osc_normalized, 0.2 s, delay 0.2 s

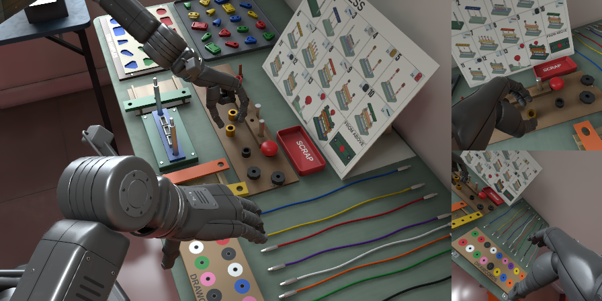R 438 -256 246, 0 0 -100, 97 25 0, 96, tips 15 -12 123, 21 106 124, 4 106 125, -13 107 122, -28 104 102. L 588 150 53, 6 -37 -93, -99 -17 0, 31, tips 15 -24 125, 24 -70 125, 6 -70 125, -10 -40 66, -22 -39 60. Camera 377 -574 784, 18 64 -74, 96 -28 -1

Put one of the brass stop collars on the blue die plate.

[0.000, 0.000, 0.000, 0.000, 0.000, 0.000, -1.00, 0.000, 0.000, 0.000, 0.000, 0.000, 0.000, 0.000, 0.000, 0.000, 0.000, 0.000, 0.000, 0.000, 0.000, 0.000, -0.003, -0.001, -0.082, 0.000, 0.000, 0.000, 0.35, 0.000, 0.000, 0.000, 0.000, 0.000, 0.000, 0.000, 0.000, 0.000, 0.000, 0.000, 0.000, 0.000, 0.000, 0.000]
